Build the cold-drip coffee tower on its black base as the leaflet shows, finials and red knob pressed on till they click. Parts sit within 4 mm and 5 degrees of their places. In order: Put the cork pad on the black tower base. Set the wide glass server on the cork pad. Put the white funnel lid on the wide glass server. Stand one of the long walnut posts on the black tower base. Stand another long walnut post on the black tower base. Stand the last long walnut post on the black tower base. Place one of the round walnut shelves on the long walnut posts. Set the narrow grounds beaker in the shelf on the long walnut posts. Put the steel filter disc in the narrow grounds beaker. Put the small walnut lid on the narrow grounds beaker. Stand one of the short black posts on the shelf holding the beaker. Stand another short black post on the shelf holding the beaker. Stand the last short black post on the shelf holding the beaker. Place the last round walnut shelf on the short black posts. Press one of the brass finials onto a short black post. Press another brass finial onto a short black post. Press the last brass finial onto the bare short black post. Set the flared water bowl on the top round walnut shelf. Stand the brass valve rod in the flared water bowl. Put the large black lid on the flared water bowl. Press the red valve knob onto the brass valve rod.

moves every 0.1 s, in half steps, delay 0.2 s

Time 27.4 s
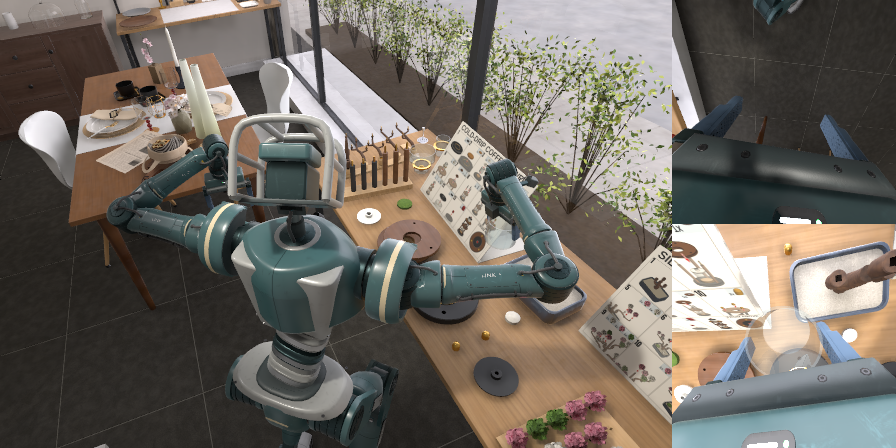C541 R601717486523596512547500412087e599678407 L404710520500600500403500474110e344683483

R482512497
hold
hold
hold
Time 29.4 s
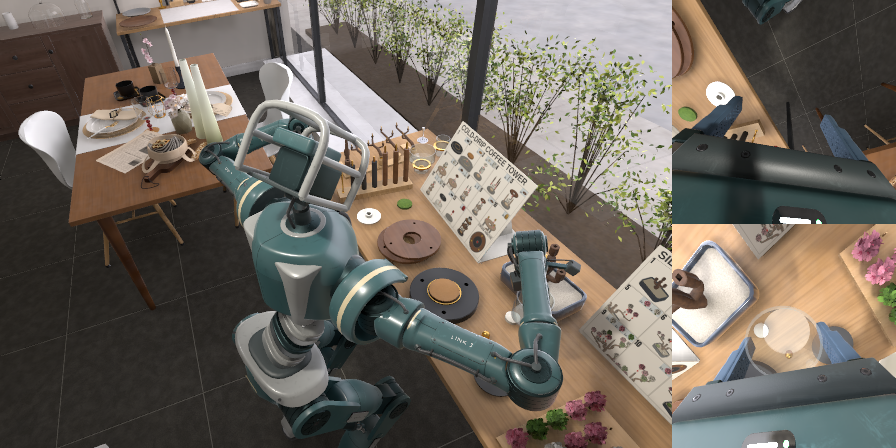C541 R606723420526597498493500400087e572680352 L465710549500600500405500530110e391683548

B507505450
B505504459
B503503470
B502502481
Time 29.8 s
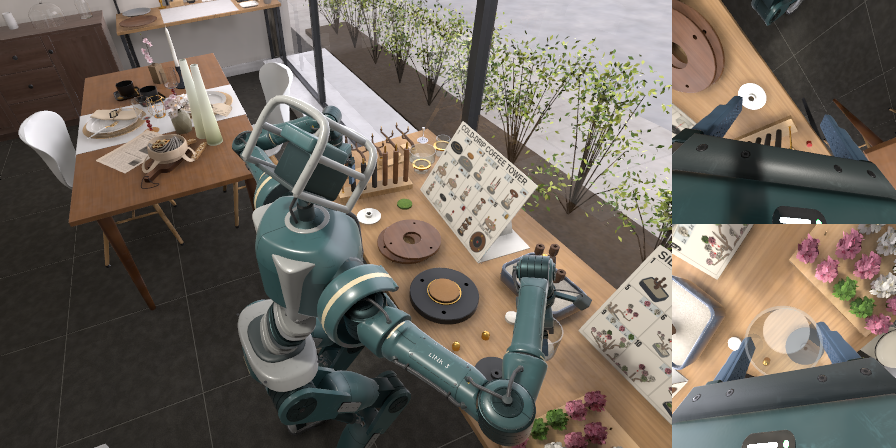C541 R603723400525597494476500403087e556680338 L486710551500600500411500546110e414683564

hold
hold
hold
hold
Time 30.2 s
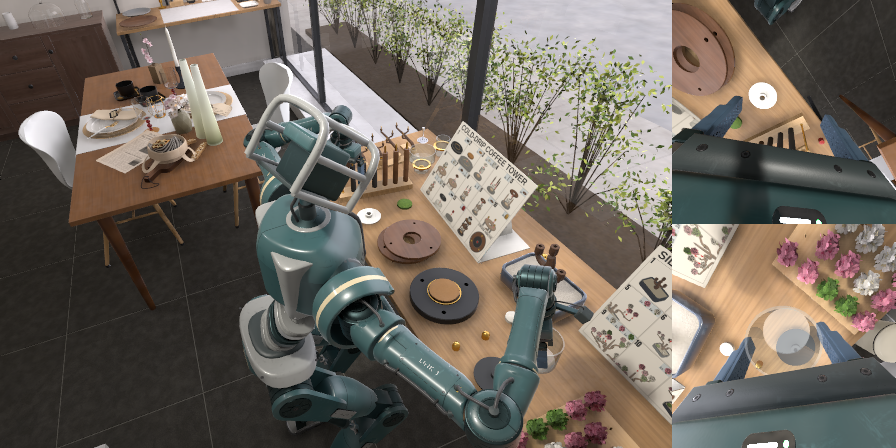C541 R601723394525597493471500404087e550680333 L492710551500600500413500550110e423683568

hold
R492500514500496500500
R482504533500492500500
R469508559500486500500
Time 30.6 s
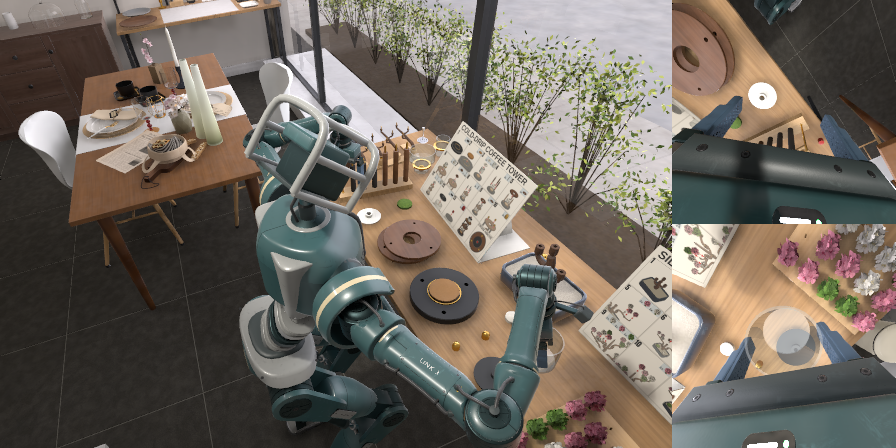C541 R601723395525597493472500404087e551680333 L492710551500600500413500550110e423683568

R460510578500482500500
R451512592500478500500
R447512597500478500500
R447512597500478500500e550494568
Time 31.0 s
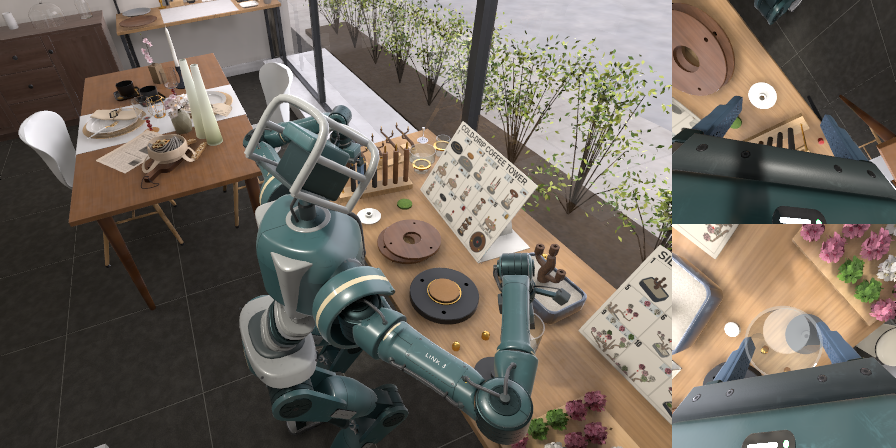C541 R593725409526597495483500401087e556680338 L492710551500600500413500550110e423683568

R448512599500476500500e550494575
R450512598501476502500e546492580
R448512599501476502500
R448512599500476500500
